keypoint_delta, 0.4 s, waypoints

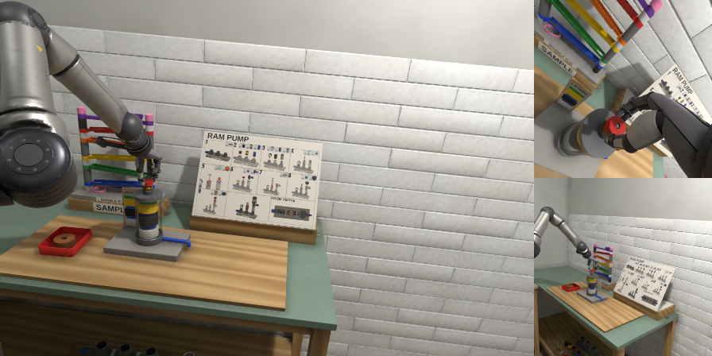R -314 381 947, -1 100 0, 26 0 97, 31, tips 12 15 105, 19 58 105, 5 60 105, -8 36 47. Base. Camera 611, 3 34 94, 100 -9 0

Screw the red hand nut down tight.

R499500500542501497462501502t501497500i500505500m500504500r500499503 B500500500
